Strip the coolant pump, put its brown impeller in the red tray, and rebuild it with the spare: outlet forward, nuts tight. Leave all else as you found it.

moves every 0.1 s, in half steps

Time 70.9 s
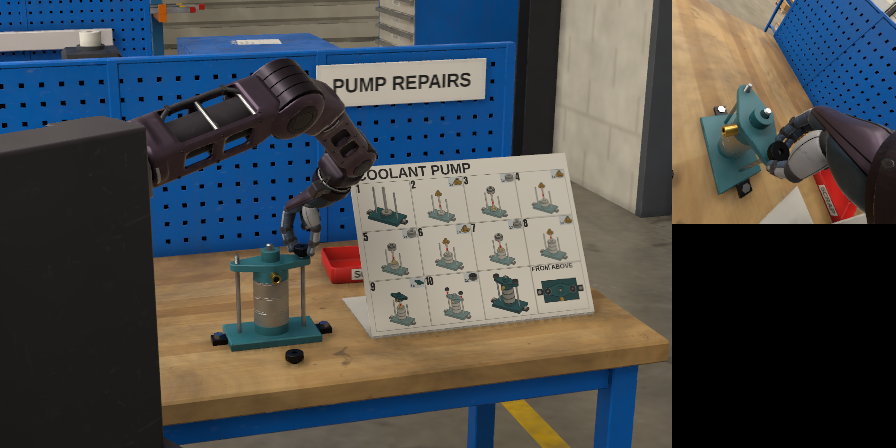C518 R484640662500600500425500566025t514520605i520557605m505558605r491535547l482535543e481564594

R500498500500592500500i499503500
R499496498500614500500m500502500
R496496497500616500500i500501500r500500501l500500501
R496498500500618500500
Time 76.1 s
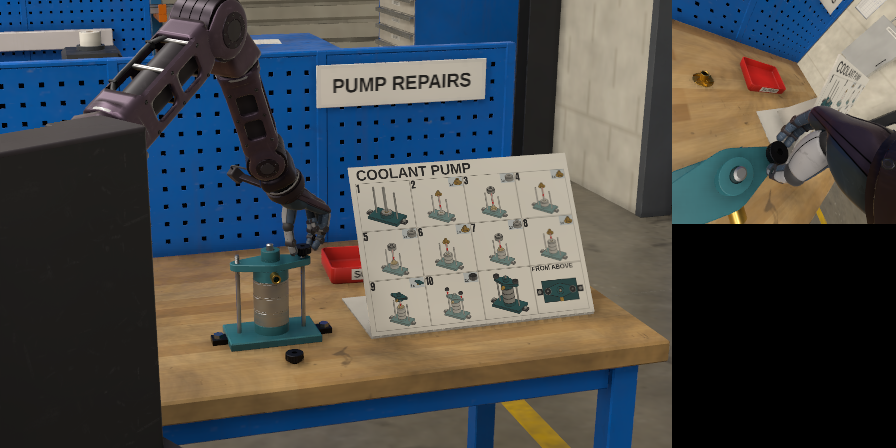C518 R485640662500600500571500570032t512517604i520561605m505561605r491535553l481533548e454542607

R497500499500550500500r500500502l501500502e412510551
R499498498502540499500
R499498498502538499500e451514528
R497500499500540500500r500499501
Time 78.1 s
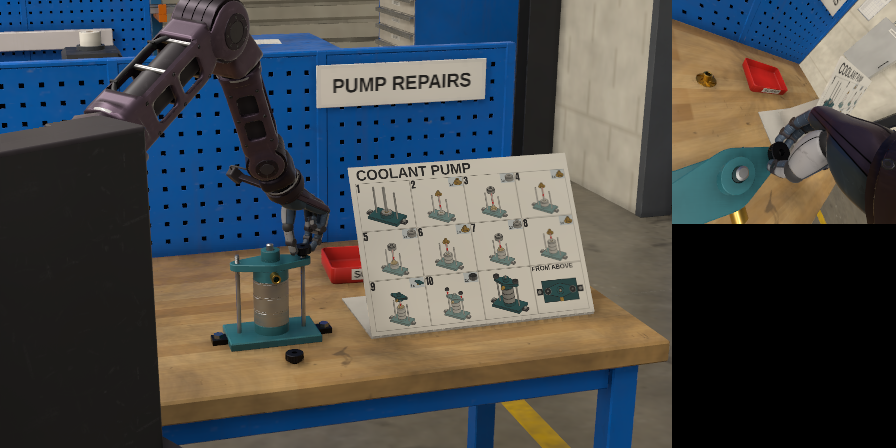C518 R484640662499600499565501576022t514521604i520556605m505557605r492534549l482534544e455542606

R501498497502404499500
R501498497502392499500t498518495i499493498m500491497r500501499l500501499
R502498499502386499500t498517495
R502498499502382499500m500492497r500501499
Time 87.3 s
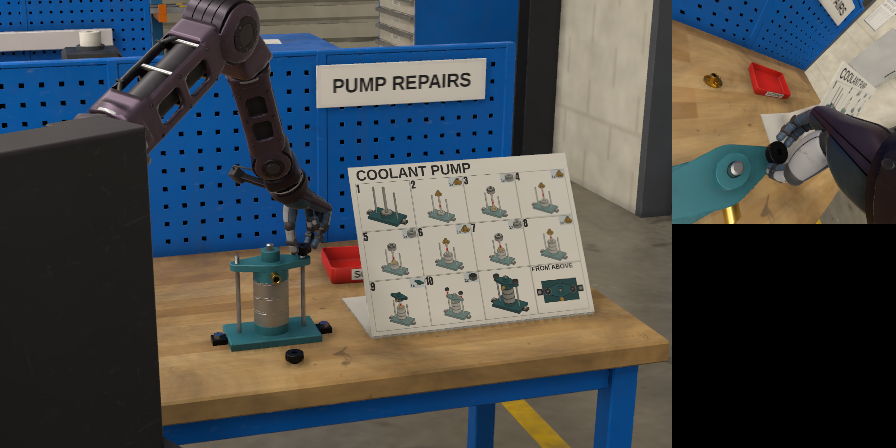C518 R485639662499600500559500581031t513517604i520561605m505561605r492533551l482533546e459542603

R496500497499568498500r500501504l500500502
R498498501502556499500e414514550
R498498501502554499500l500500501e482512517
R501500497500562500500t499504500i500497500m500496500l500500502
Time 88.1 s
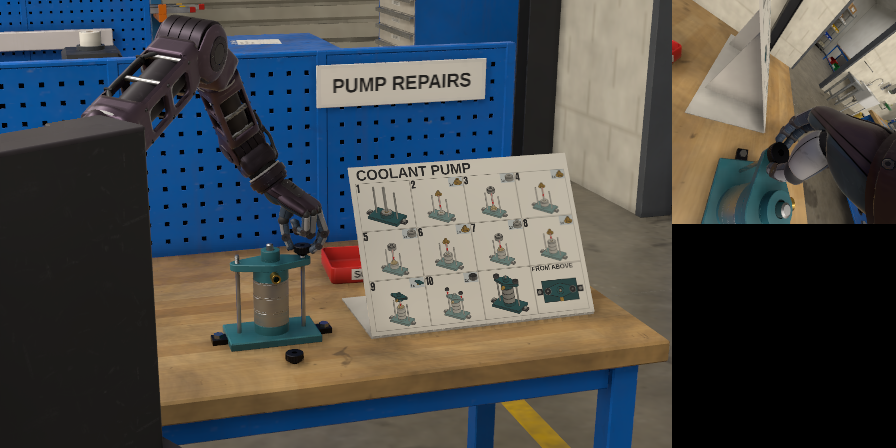C518 R484639662500600500595500470027t513518604i520557605m505558605r492534555l482533550e447551616

R496500497498556501500t501513497i499497499m500495498r499500499l500500499
R498498496500518500500t502520494i499493498m500491496r500500497l501500498
Rt502520494i499491497m500490496
Ri499491498m499489496l501500498
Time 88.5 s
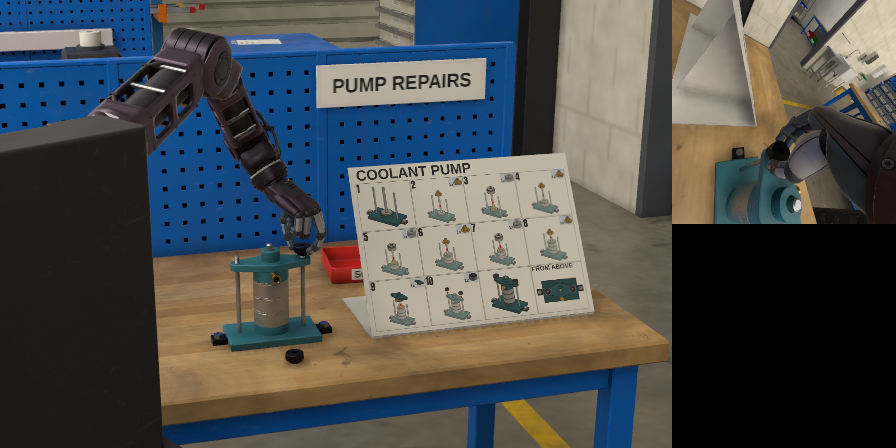C518 R484639662500600500590500456023t513522604i520557605m506558605r492534553l482533548e448556618

R498498496500496500500t500513497i499493499m499491498r500500498l500500498
R499498498502462499500r500500498e494476492
R501496497502418499500t500515496m500491497r500500498l500500498
R499496498502392499500m500492497r500500498
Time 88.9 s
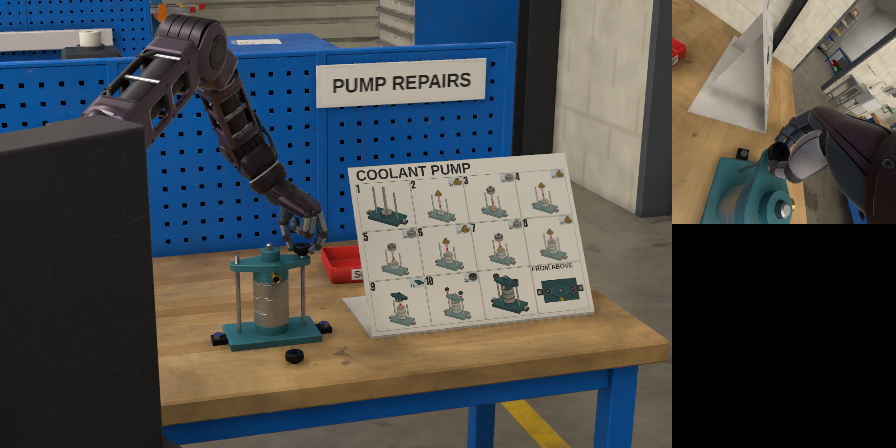C518 R484639662500600500600500492023t513521604i520557605m505556605r492534550l482533546e447550616

R500498500499386498500t501518495i499493498m500491497r499500498l500501498e486452478
R500498500499400498500t501520493i499492497m500490496r499501498
R501496497500418500500t501522493i499492497e496480488
R500496496500432500500r500501499l500501499e547486468
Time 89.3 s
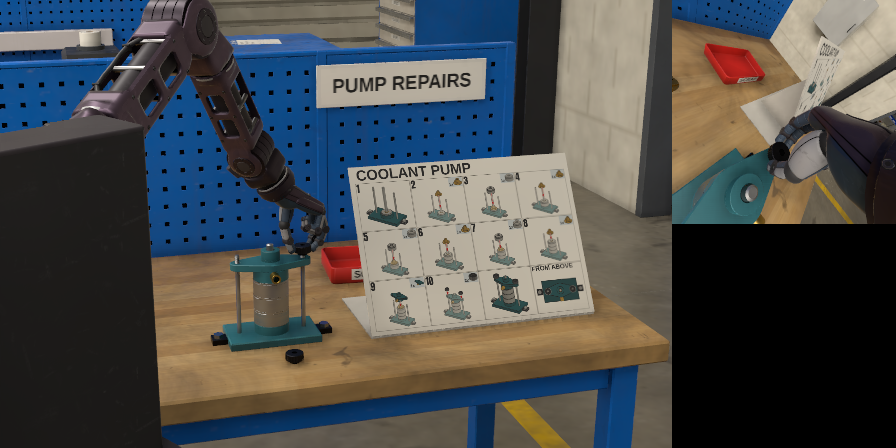C518 R484639662500600500583500556023t514521604i520556605m505556605r491534548l482534544e444543613

R501496497500430500500i499492498r500501499
R501496497501414502500t499519494i499493498m500491496l500501499
R501496497503400501500t499520494i499492498r500501499
R500498500502390499500t499521494m500490496r500501499
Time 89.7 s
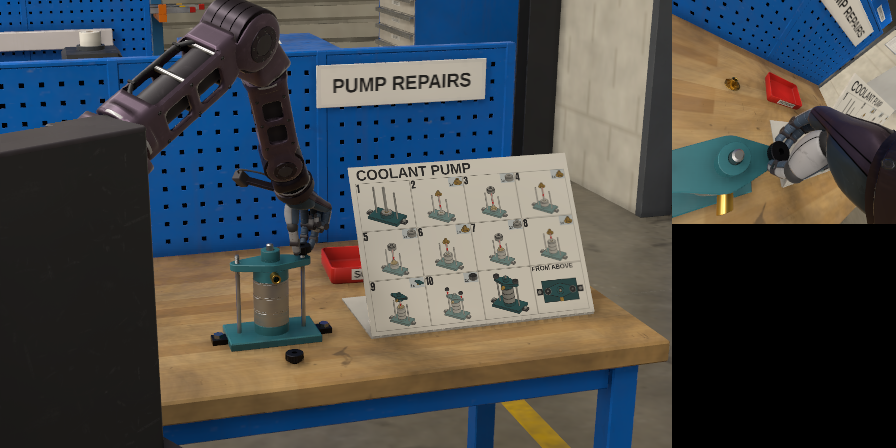C518 R484639662499600500533500594023t513521604i520557605m505556605r492535547l482535543e466543599

R500498500502386499500t500521493
R500498500502384499500
R500498500502386499500
R500498500502390499500
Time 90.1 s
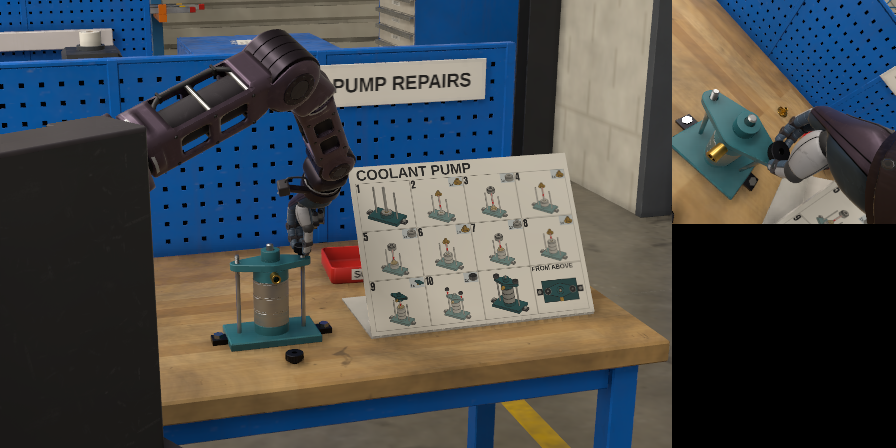C518 R484639661500600500462500593022t513522604i520557605m505557605r492536547l482535543e479554591

R498498501502402499500t499514496i499493498m500492497
R498498501500436500500t500504499i500498499m500498499
R497498499500480500500t500499500i500501500m500501500
R497498499500540500500t500497500i500503500m500503500
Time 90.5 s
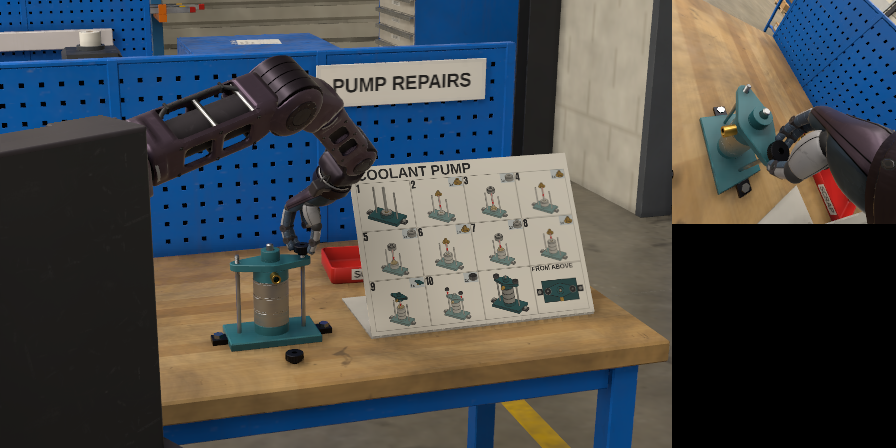C518 R484639662500600500426500568026t514520604i521559605m505558605r492536547l482535543e480564595

R497498499500590500500t500497500i500503500m500504500
R497496499500614500500t500498500
R497496499500618500500t500498500r500500501l500500501
R498498501500616500500i499500500r500499503l500498502
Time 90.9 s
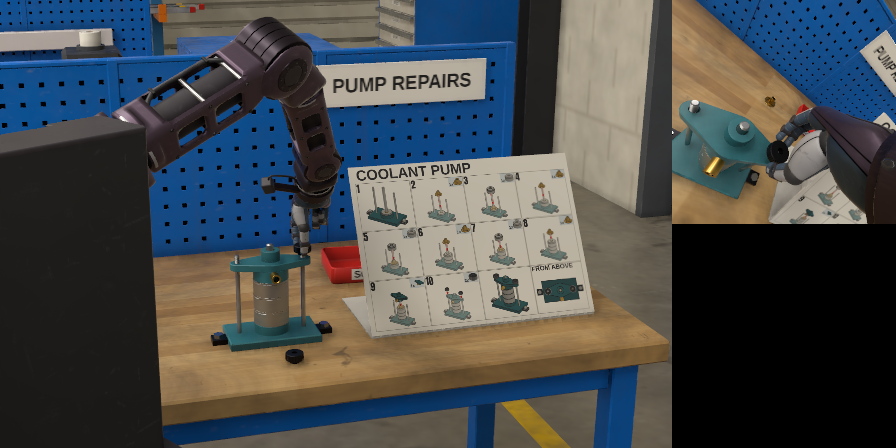C518 R484639661499600500486500599031t513518604i521561605m505561605r492536547l482535543e477550591

R498500501500614500500t499499500i499500500l501498505
R497500499499606498500r500499505l500499503
R497498499499598498500
R496498497499584498500r500500503l500500501
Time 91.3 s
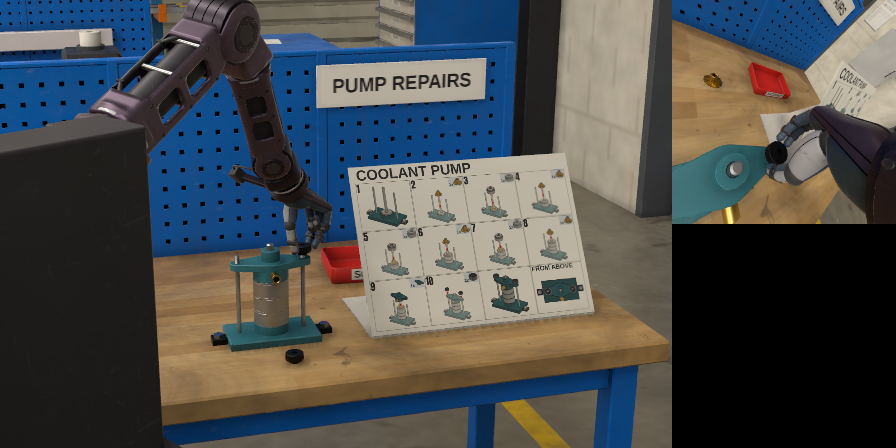C518 R485639661500600500565500576032t513517604i520561605m505562605r492534553l481534547e459542603

R495500498500570500500
R496500502502558499500r500500502l500500501e412514551
R498500501502554499500l500500501e473516521
R501500497500570500500t500504500i500496500m500495500r500499502l501499502
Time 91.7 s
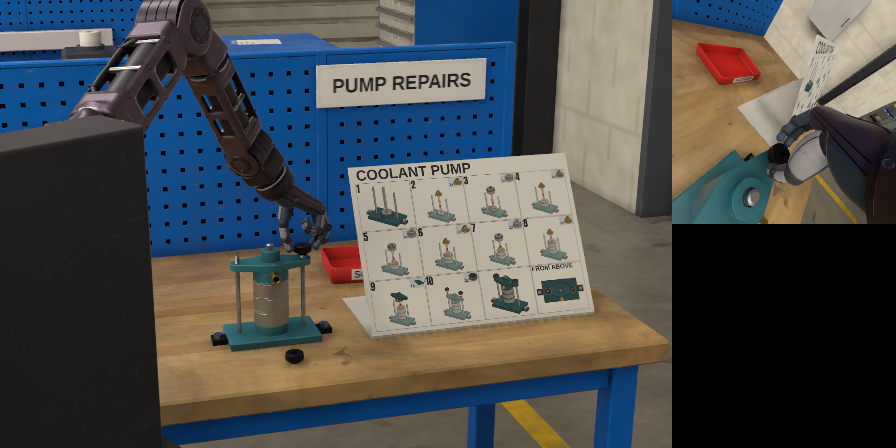C518 R484639662500600501591499541032t513517604i520561605m505561605r492534555l481533548e442543614

R502500495500594500500
R498500496498610501500t500499500i500496500m500495500
R496500497499614503500t501502500i500501500m500500499
R496500497t501510498i499498499m500497498r500500499l500501499
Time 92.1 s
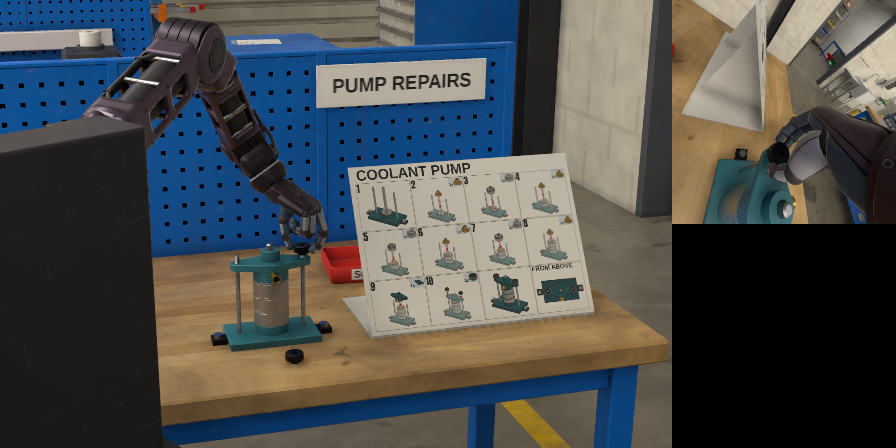C518 R484639662500600500595500468027t512518604i520558605m505558605r492534556l482532550e446551617

R498500496500478500500t502518496i499494498m500493497r500500497l500500498e496490497
R499496498501410497500t502518495i499492498m500491497
R501496497501386497500t501518495l501500498
R501496497500396500500t500519494i499493498m500491497r500500498l501501498e481464485
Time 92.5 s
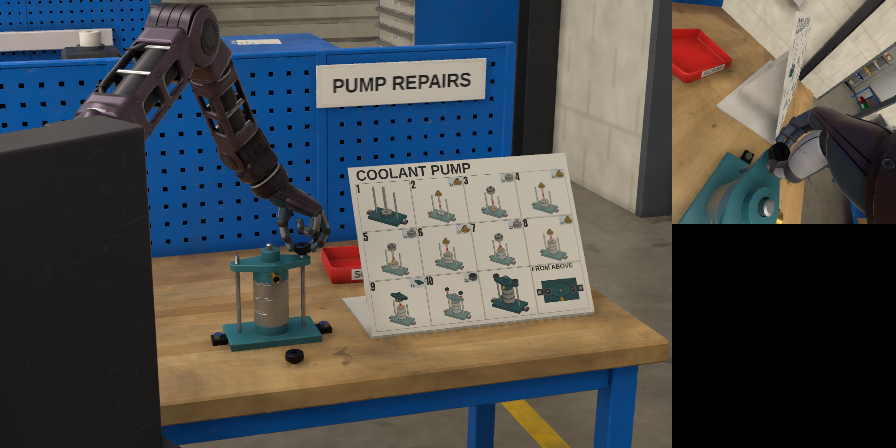C518 R484639662501600500597499526023t514521604i520556604m505557604r492533553l483533547e445546614

R501496497500418500500r500500498e476480497
R500498496500436500500r500500498l500500498e510486488
R500498496498442501500t499520494i499494499r500500498l500500498
R502496495498434501500
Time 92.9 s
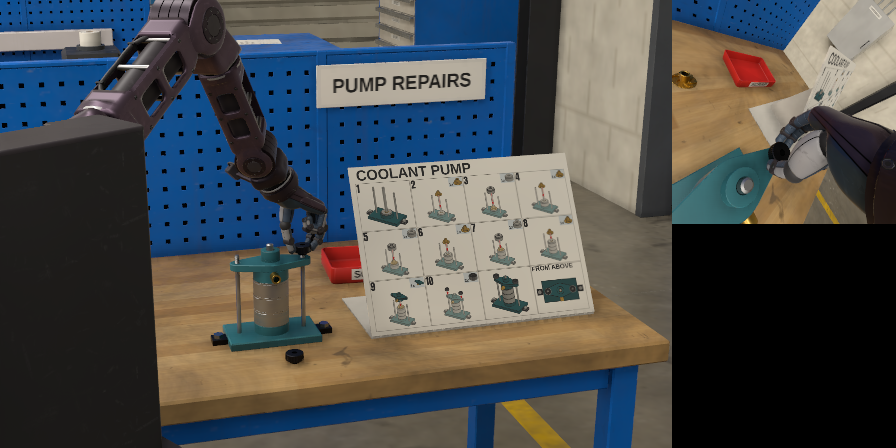C518 R484639662500600499574501567022t515521604i520556604m505557605r492533550l482533545e447542611

R503496496500418500500t498519494r500500498l500501498
R501498497503402501500
R501498497503394501500
R501500497502388499500r500501499l500501499
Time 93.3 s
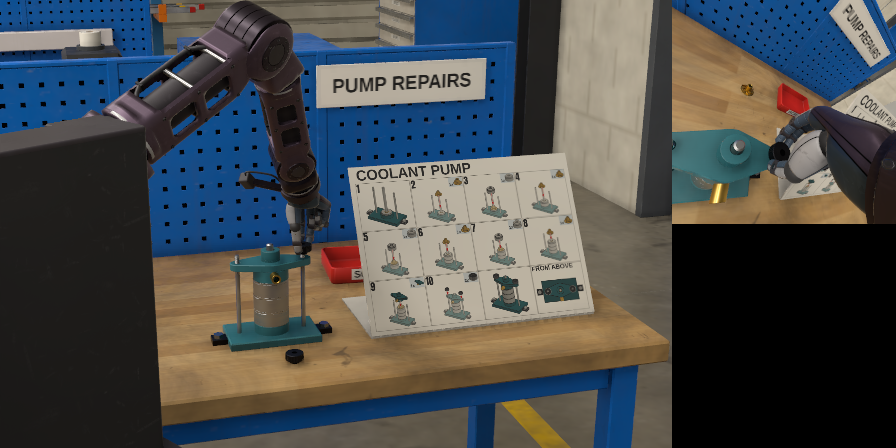C518 R484639662499600500514500599022t513521604i520556605m506557605r492533549l482534543e470545595

R502500499501384497500
R502500499501384497500
R502500499500390500500
R502500499500402500500m499490496r499501499
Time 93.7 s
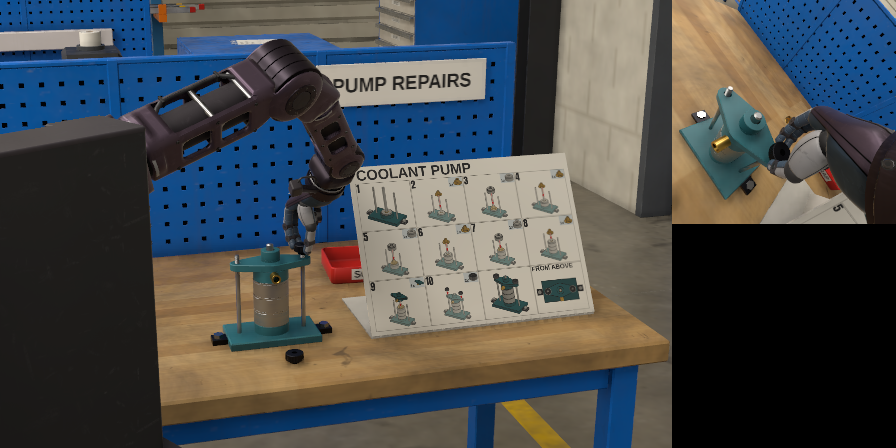C518 R484639661499600500438500579022t513521604i520556605m506557605r492534548l482535543e480558592

R502500499500434500500
R500498500499468498500
R500494500499488498500
R501492502
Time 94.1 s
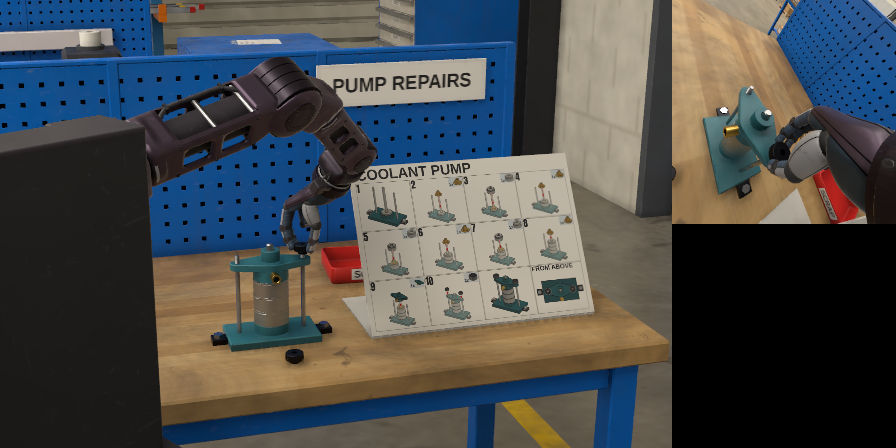C518 R484639661500600500422500563022t513522604i520556605m505557605r491535547l482535543e480564596

R501492502
R500494500
R500494500
hold
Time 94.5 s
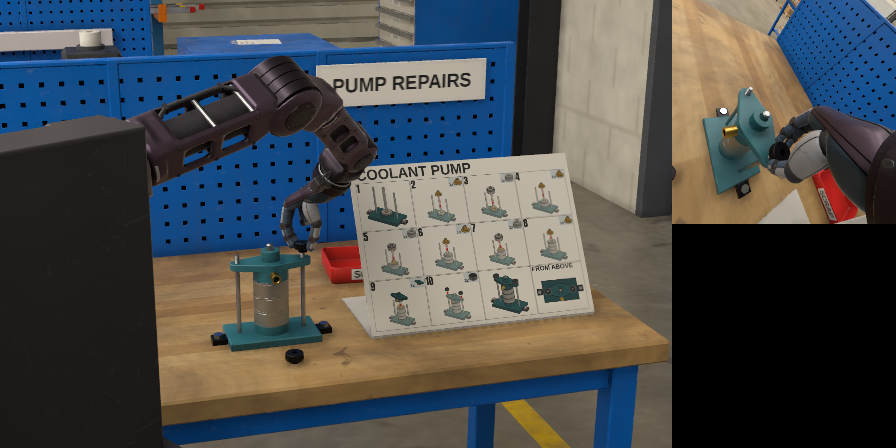C518 R484638661500600500422500563022t513522604i520556605m505557605r491535547l482535543e480564596

Rt498518494r500501500
hold
hold
R500486500
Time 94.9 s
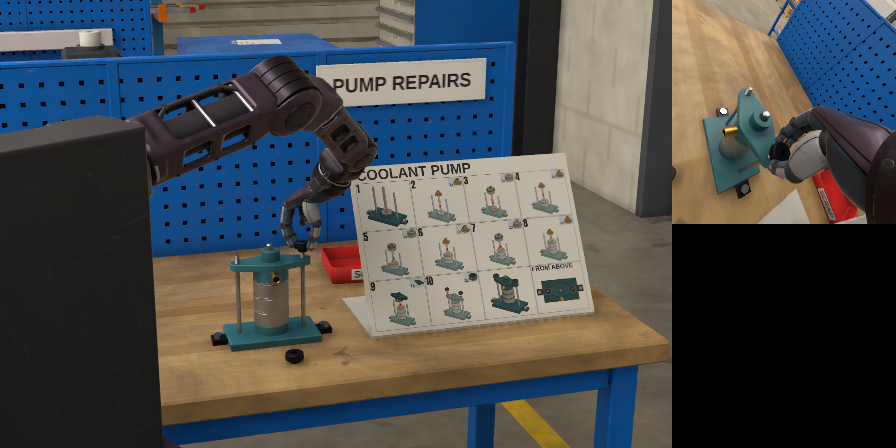C518 R484638661500600499422500563022t512522604i520556605m505558605r491536547l482535543e480564596

R502474499
R509464486502502499500
R513464473t501514496i500495498m500490496
R520478460500506500500t502515496
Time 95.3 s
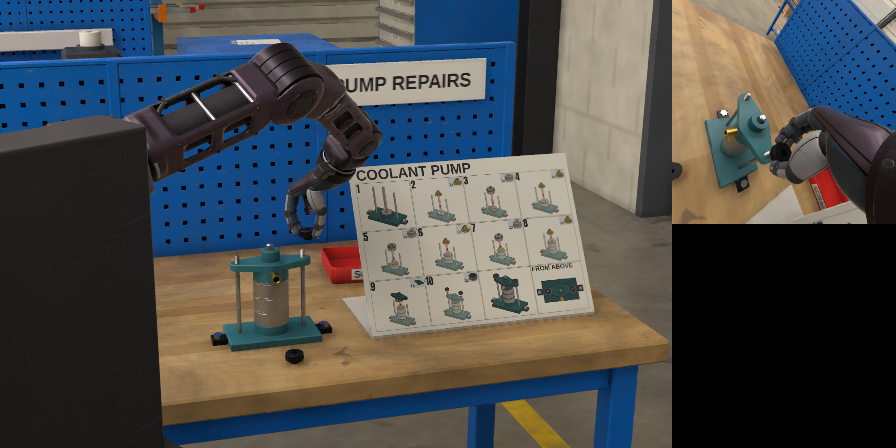C518 R486632659500600500423500563022t510522604i520556605m505558605r491536547l482535543e480559592

R524504456500508500500t502517494i499494498m500488495
R528538454500508500500
R529566453500506500500t502520494i499492498m500486495
R528584454500506500500t503520494
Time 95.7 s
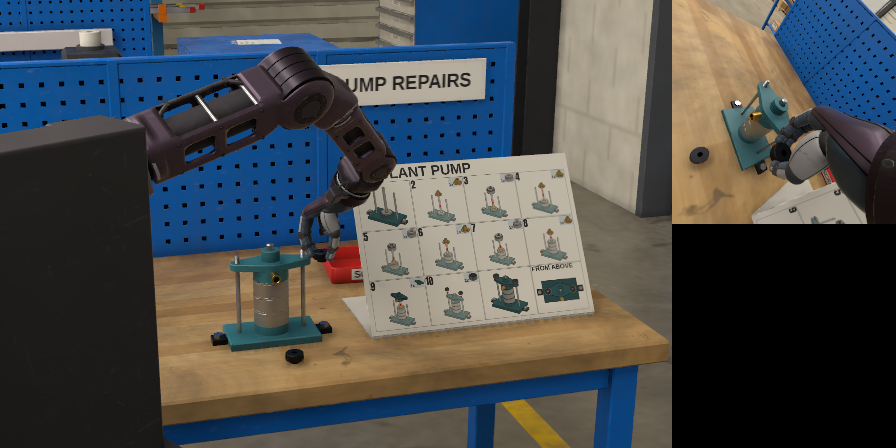C518 R493641648500600501426499568022t510522604i520555604m505558605r491536547l482535543e484560587

R526590455499508498500e523552488
R526590455499508498500
R523588458500508500500
R517582468499506498500
